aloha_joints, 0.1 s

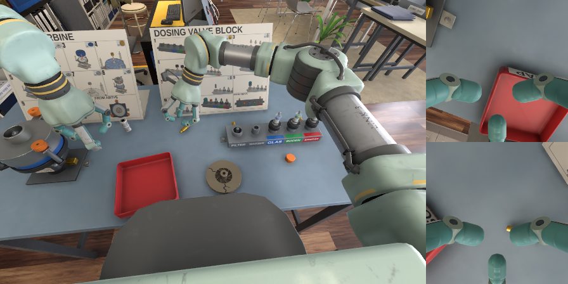R joints 91 10 -93 71 -92 85 -82, 534 70 61, -17 40 -90, 37 -82 -43, 28, tips 0 -22 133, 19 11 133, -19 11 133. L joints 120 54 -112 120 -105 101 -2, 413 268 134, 0 0 -100, 85 -53 0, 33, tips 0 25 133, 22 -12 132, -21 -12 132. Torso joints 301. Base. Head -6 52. Camera 101 -6 489, 61 -6 -79, -10 -99 0
[2.094, 0.946, -1.958, 2.093, -1.836, 1.765, -0.036, 0.23, 0.000, 0.025, 0.133, 0.022, -0.012, 0.132, -0.021, -0.012, 0.132, 1.588, 0.178, -1.632, 1.235, -1.607, 1.490, -1.435, 0.20, 0.000, -0.022, 0.133, 0.019, 0.011, 0.133, -0.019, 0.011, 0.133, 0.301, 0.000, 0.000, 0.000, -0.102, 0.908]

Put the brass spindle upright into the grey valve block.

[2.094, 0.946, -1.957, 2.093, -1.836, 1.765, -0.035, 0.23, 0.000, 0.024, 0.133, 0.022, -0.012, 0.132, -0.021, -0.012, 0.132, 1.709, 0.017, -1.804, 1.182, -1.717, 1.609, -1.608, 0.20, 0.000, -0.022, 0.133, 0.019, 0.011, 0.133, -0.019, 0.011, 0.133, 0.301, 0.000, 0.000, 0.000, -0.100, 0.908]
